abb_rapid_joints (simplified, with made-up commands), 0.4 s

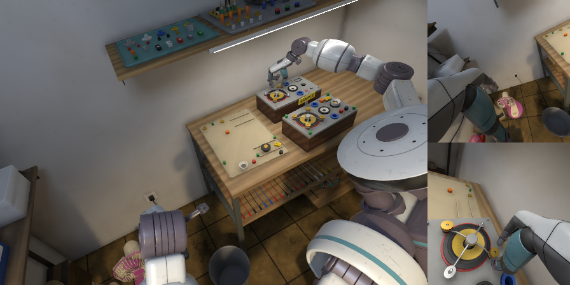R joints 132 65 -87 71 104 -64 -23, 865 -556 138, -1 0 -100, 90 45 0, 17, tips 20 31 154, 23 84 155, 9 54 93. L joints 39 82 40 129 88 -99 34, 514 456 292, 0 0 -100, -100 0 0, 119, tips 21 14 152, 30 -130 154, 6 -130 154. Torso joints 269. Base. Camera 130 503 944, 59 -42 -69, -69 -71 -16
T_ROB_R: MoveAbsJ [132.1,65.4,-87.1,70.7,103.7,-63.9,-23.4], v10, fine, tool0;
T_ROB_R: g_MoveTo 17.0;
T_ROB_R: Set_thumb [19.6,31.4,153.5];
T_ROB_R: Set_index [23.1,83.7,154.7];
T_ROB_R: Set_middle [8.7,54.0,92.7];
T_ROB_L: MoveAbsJ [39.3,81.7,40.4,128.7,88.2,-98.8,33.5], v10, fine, tool0;
T_ROB_L: g_MoveTo 119.0;
T_ROB_L: Set_thumb [21.4,13.5,151.9];
T_ROB_L: Set_index [29.9,-129.6,153.6];
T_ROB_L: Set_middle [5.8,-130.1,154.5];
Set_torso [268.8];
Set_base [0.0,0.0,0.0];

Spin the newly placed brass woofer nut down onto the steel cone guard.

T_ROB_R: MoveAbsJ [131.3,68.4,-86.0,74.9,102.6,-63.9,-21.8], v80, fine, tool0;
T_ROB_R: g_MoveTo 15.2;
T_ROB_R: Set_thumb [22.5,33.0,152.8];
T_ROB_R: Set_index [23.0,83.2,154.6];
T_ROB_R: Set_middle [8.7,54.0,92.8];
T_ROB_L: MoveAbsJ [39.2,81.8,40.2,128.7,88.2,-98.6,33.5], v10, fine, tool0;
Set_base [-0.2,0.1,0.0];
